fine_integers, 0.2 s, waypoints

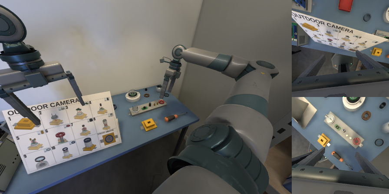R 410 -538 172, 4 22 -97, 20 -96 -21, 128. L 522 -20 289, 0 0 -100, 0 -100 0, 128. Base. Camera 117 -64 547, 57 -56 -60, -70 -72 0
41005,-53810,17202,-29079,-2898,-953,12800,52167,-1971,28922,-31402,-6,28,12800,0,0,0

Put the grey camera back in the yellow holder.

42600,-52031,14411,-28482,-4622,-985,12800,52206,-1982,28899,-31404,-6,36,12800,17,-17,1
